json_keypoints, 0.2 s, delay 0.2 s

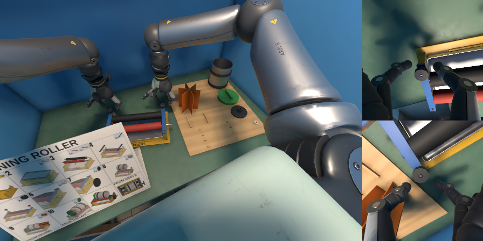R 590 -171 922, 2 3 -100, 72 69 3, 41, tips 0 -30 145, 23 102 129, 0 28 147, -23 98 133. L 674 77 919, 5 5 -100, -59 -81 -7, 38, tips 0 29 145, 23 -102 129, 0 -27 146, -23 -102 129. Base. Head -27 54. Camera 122 -34 1414, 53 -27 -81, -45 -89 0
{"right": {"points": [588.0, -174.9, 1041.9, 568.2, -192.2, 920.9, 612.0, -150.3, 923.0], "thumb": [0.0, -30.4, 144.7], "index": [23.0, 102.4, 129.2], "middle": [0.0, 28.0, 147.2], "ring": [-23.0, 97.8, 133.4]}, "left": {"points": [668.3, 71.1, 1038.9, 657.0, 53.2, 917.2, 691.2, 100.1, 921.1], "thumb": [0.0, 28.8, 145.1], "index": [23.0, -102.1, 129.2], "middle": [0.0, -27.0, 146.4], "ring": [-23.0, -102.4, 129.1]}, "base": [0.0, 0.0, 0.000], "head": [-0.467, 0.937]}

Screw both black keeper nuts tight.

{"right": {"points": [580.1, -167.8, 1039.8, 569.0, -187.7, 918.5, 595.9, -136.5, 921.4], "thumb": [0.0, -29.0, 144.7], "index": [23.0, 102.7, 128.9], "middle": [0.0, 27.1, 146.2], "ring": [-23.0, 102.5, 129.0]}, "left": {"points": [666.7, 80.5, 1040.7, 662.5, 58.8, 919.2, 675.0, 115.5, 922.6], "thumb": [0.0, 28.2, 145.0], "index": [23.0, -102.4, 128.9], "middle": [0.0, -27.5, 146.4], "ring": [-23.0, -102.7, 128.8]}}
